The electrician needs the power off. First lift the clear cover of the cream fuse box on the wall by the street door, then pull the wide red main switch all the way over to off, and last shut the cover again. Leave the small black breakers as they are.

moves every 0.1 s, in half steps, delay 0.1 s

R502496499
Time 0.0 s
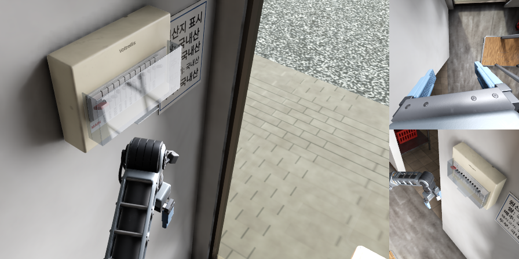C541 R481702399498599514590508457094e478686311

Re496510505
Re490524514
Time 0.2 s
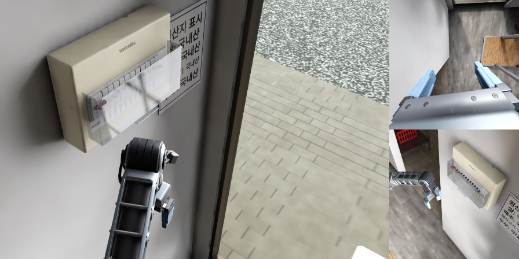C541 R480702399498599513590508457094e478686311

R504498499e487532520
R506498501502502499460e487538520
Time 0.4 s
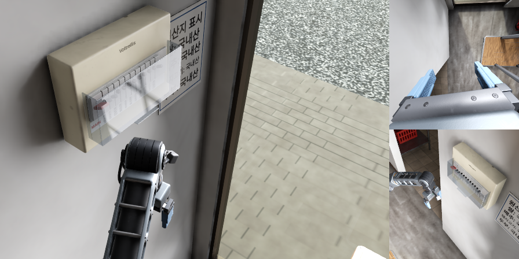C541 R480702399498599514590508457094e477688312

R512498507508512497460e485546521
R519496514516522495460e482556524
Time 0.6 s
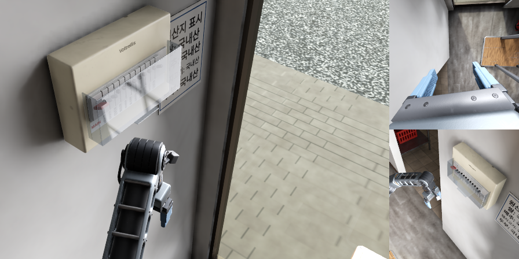C541 R481702400499599515589507455081e476692315

R526494519522532490460e481562519
R534494523528540489460e484560515
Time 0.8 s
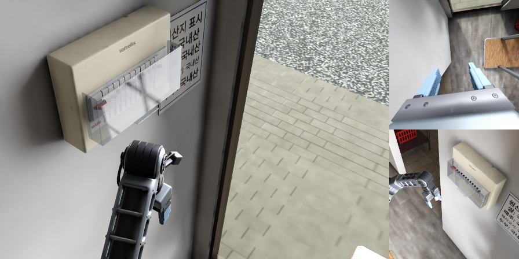C541 R483702401503598522584509447063e474698317

R541492526533544485460e486552504
R544486527538544485460e486552497
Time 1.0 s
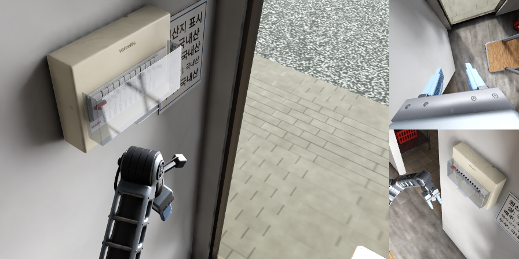C541 R487702404512594532575512435054e472705318

R544484524538544485460e488550496
R547482522541544486460e489554502
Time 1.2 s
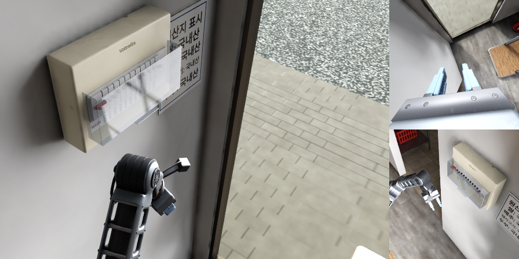C541 R491700407523588542565518426036e471710318

R546478520542542484500e491554501
R546476516544540483500e494564509
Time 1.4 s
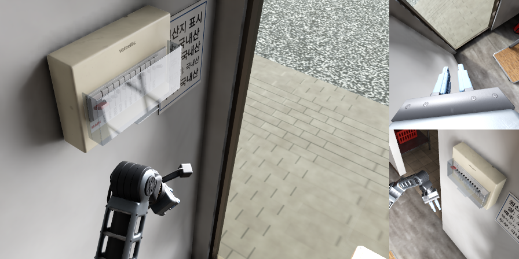C541 R496699410535579550553527419018e470715318

R545474514546538482500e496574517
R545472511546536482500e501580528
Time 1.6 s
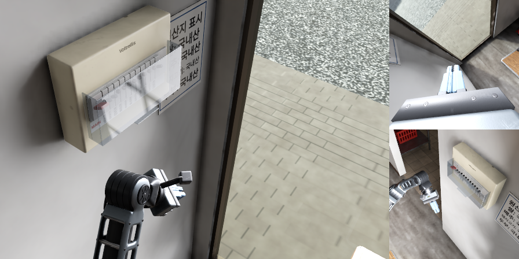C541 R501696411548568556543537418000e469722319

R546468508547534481500
R542468506549532480500
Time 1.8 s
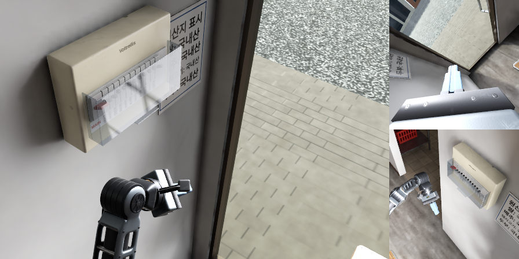C541 R506693413560554559534549420000e469730322

R540466503548528478500
R537462502550526477500
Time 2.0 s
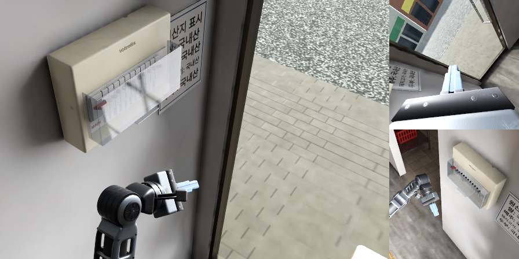C541 R510690413570538560529561427000e470739325

R535460499551522476500
R531458496552518473500
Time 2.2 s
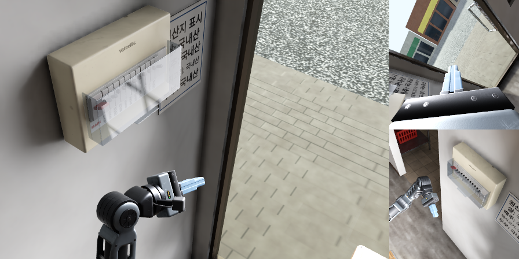C541 R514686414578521559529572437000e472748330

R527456494552516471500
R523458495551514469500
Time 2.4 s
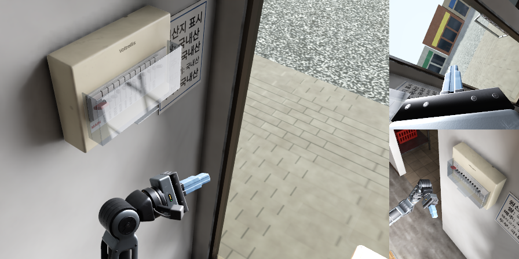C541 R517681413583501556533580450000e476756334

R519458492550508467500
R513456491548502464500
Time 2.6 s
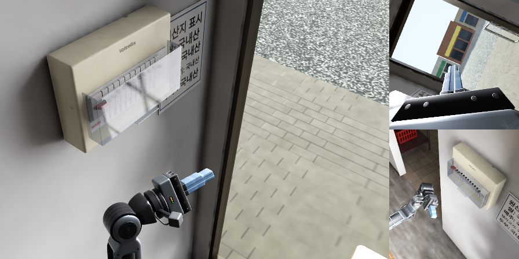C541 R519677412584481550540584464000e481765339

R506456491546500461500
R499458491544496457500
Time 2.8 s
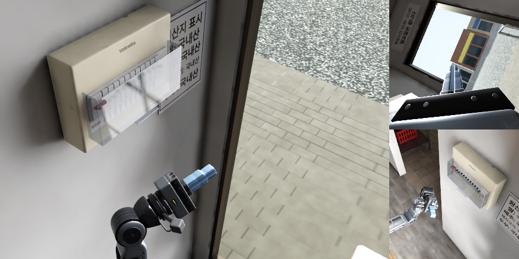C541 R520672411580461545552583479000e487773344

R495460492540490455500
R490462492536486453500
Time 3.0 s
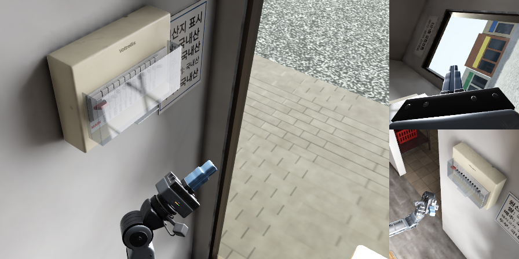C541 R519668411572442539565576494000e494780349

R482466495532482450500
R477470498528480451500
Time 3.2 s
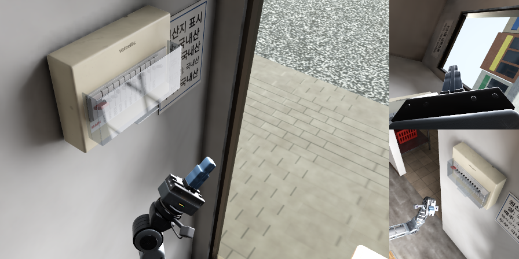C541 R517665410558426534577563507000e502786353

R474474500521476448500
R471480507513472446500
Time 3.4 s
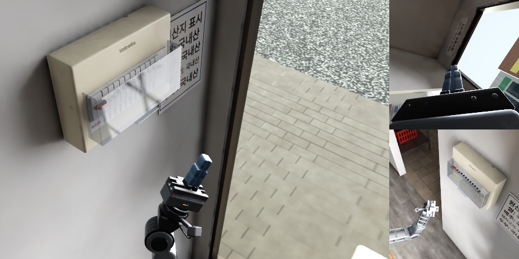C541 R514662410540413530586547519000e510792357

R469486511504470447500
R470490510497472452500
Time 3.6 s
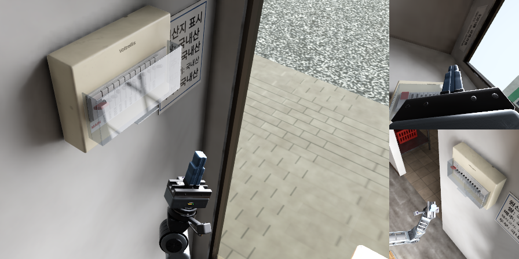C541 R510660411519407530591528530000e517795359

R473494506493478459500
R477498505491482468500e413476447
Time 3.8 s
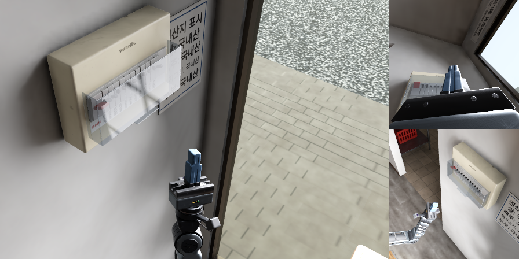C541 R507660412499405533591513539000e517797357

R479504509489482472500e442476469
R482508516482482469500
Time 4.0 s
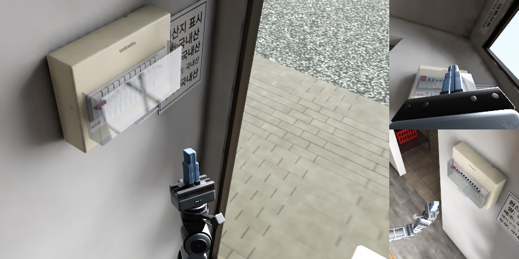C541 R504660413486407535589504545000e507795351

R474512519472478464500
R473520525463476462500
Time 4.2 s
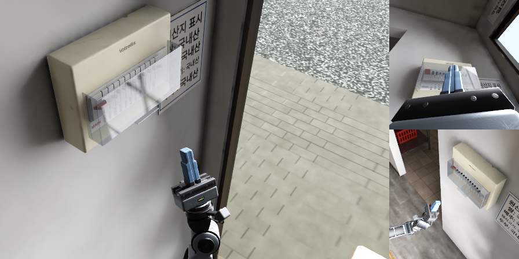C541 R502662415472413541586497551000e502791349

R477526527457478463500e461438509
R484528527455482467500e465436513
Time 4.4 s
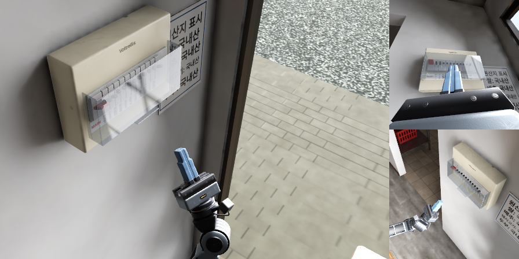C541 R499665418457425549580493559000e498786348

R488526522456488473500e475440516
R494522516464492481500e484454515
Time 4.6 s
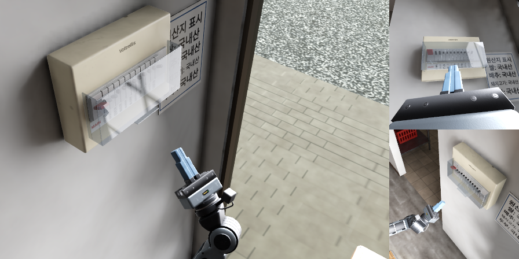C541 R497668421445439558575495565000e494779350

R497514509474496489500e492468513
R501506504484498494500e495480508
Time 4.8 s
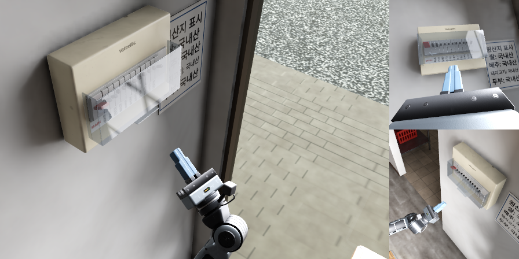C541 R496671422441450563574498568000e492774351

hold
R502496499499500498500
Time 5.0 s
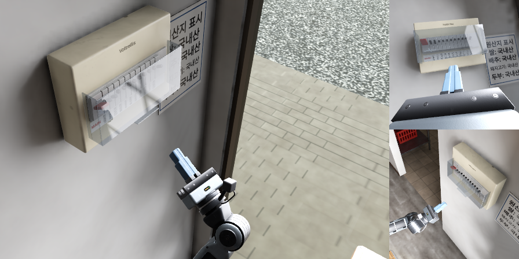C541 R496671423439454565573500568000e491772352

hold
hold
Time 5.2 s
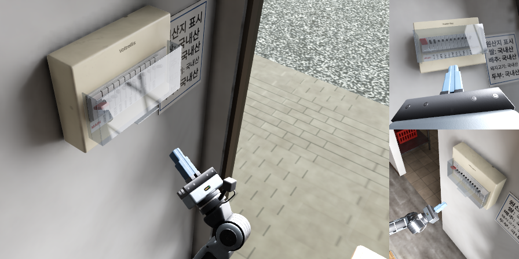C541 R496671423439455565573500568000e491772352

hold
hold
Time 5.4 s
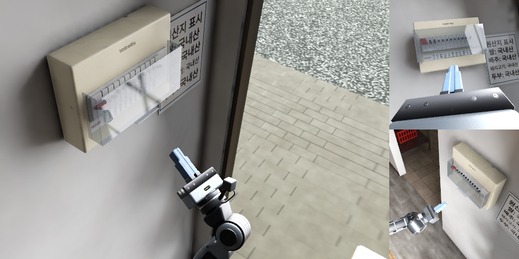C541 R496671423439455565573500568000e491771352

R502494496
hold
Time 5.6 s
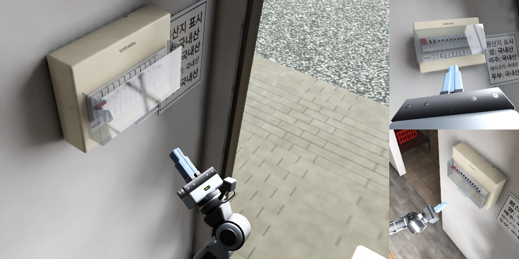C541 R496671423439455565573500568000e491771352

hold
R503496498
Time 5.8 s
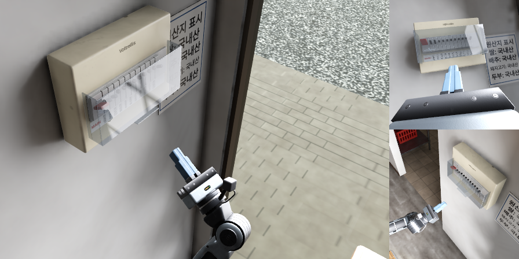C541 R496671423439455565573500568000e491771352

hold
R502496499
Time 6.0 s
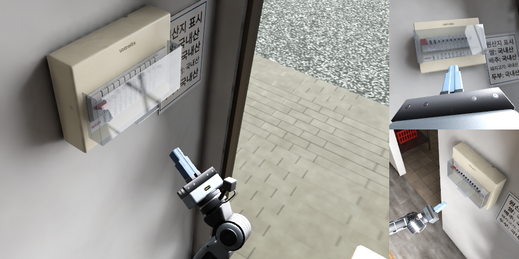C541 R496671423439455565573500568000e491771352

R492494513
R477492527497502499500
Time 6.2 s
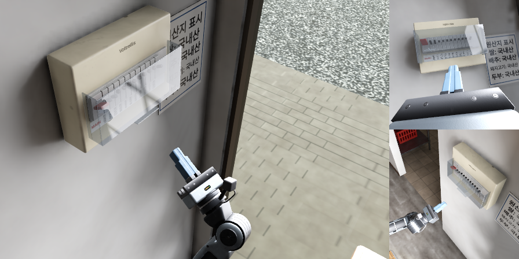C541 R495671423439455565573500568000e491771352

R465490542496502498500
R456486550498502497500
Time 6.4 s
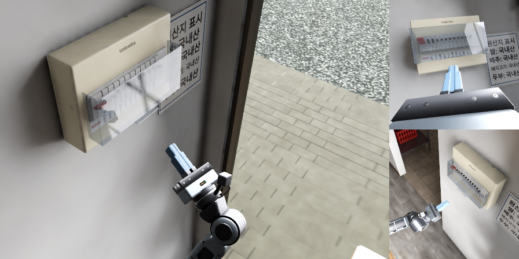C541 R492670427439456566574500568000e491770352

R456484553
R458484549499502498500
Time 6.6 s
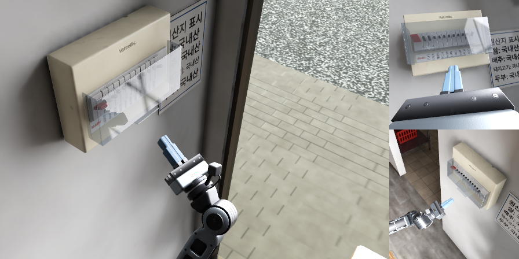C541 R487669433439457567574500567000e490768353

R463484546
R467482541
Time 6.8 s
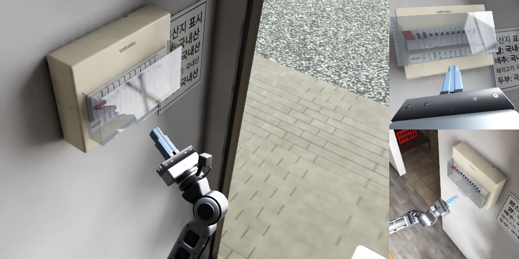C541 R482667438439458567574499567000e489765354

R472482535e500480512
R477480527e503484512
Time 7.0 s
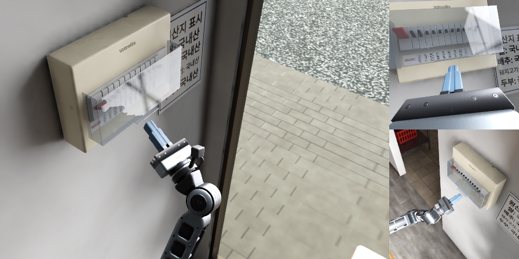C541 R478666443439458567574500567000e489763355

R481482519
R487482513
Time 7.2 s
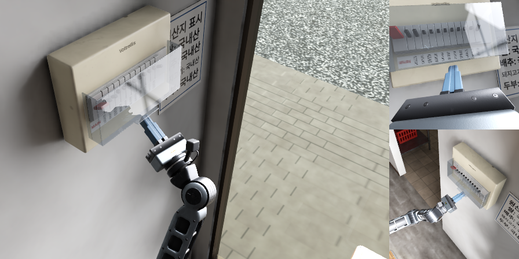C541 R475664446439458567574500567000e489761356

R495482508
R501482502
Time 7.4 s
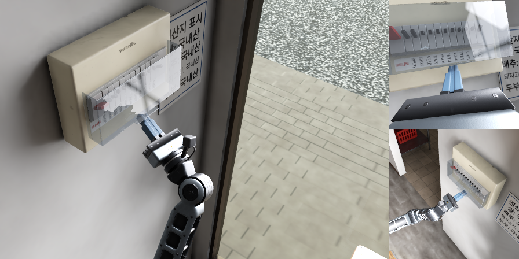C541 R474662447439458567574500567000e489759357

R508482495
R513484491
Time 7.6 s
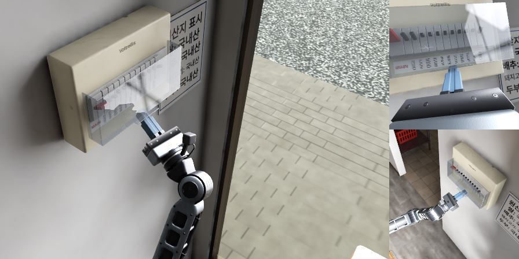C541 R474661447439458567574500567000e489758357

R520480487
R522480483
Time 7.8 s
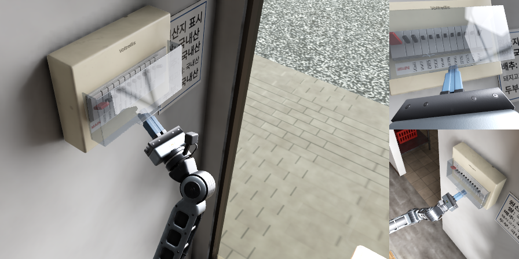C541 R476660446439458567574500567000e489757357

R528476477
R533472474
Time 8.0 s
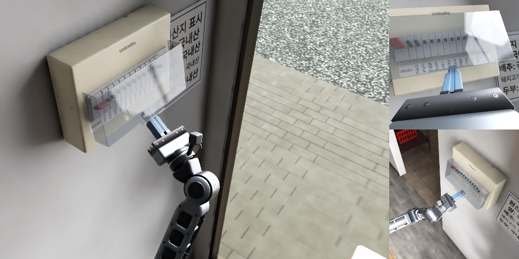C541 R478658445439458567574500567000e489756358

R538464470
R543458467
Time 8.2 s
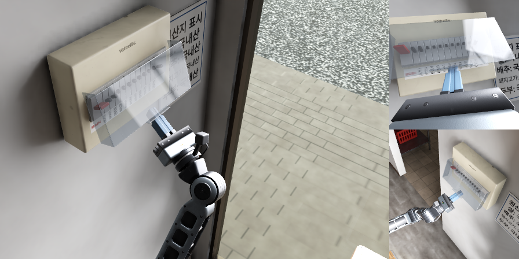C541 R482655442439458567574500567000e489754358

R543448467e503460515
R540438469e505450518
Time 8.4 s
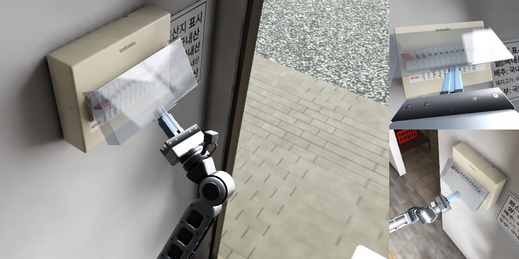C541 R486651438439458567574500567000e489751359

R533432474e504442517
R527426475e504438514
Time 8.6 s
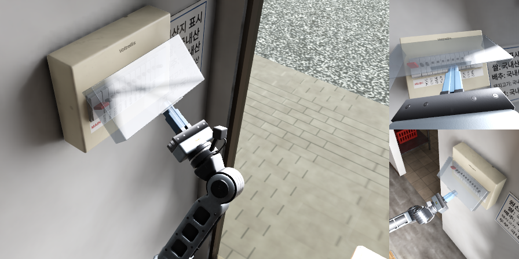C541 R490644436439458567574500567000e489745361

R517422482e505434511
R508422487
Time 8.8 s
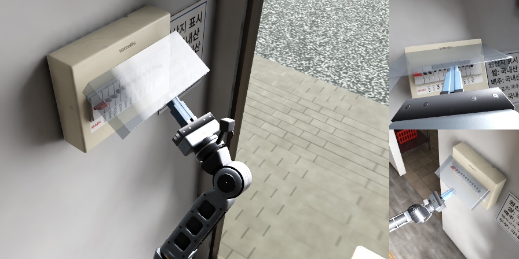C541 R492636433439458567574500567000e490738363

R499424496
R496426501
